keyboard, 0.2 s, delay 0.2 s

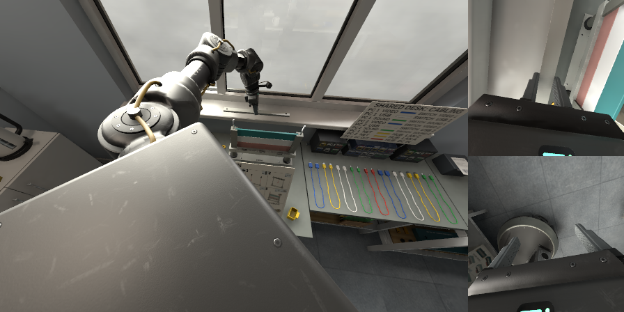R 238 954 -394, 0 100 -1, -17 -1 -99, 110. L 128 606 710, 25 97 -3, -12 0 -99, 27. Base. Head 55 57. Camera 1608, 0 84 55, 100 0 0

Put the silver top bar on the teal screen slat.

L> d8 r32 s34 k1 x27
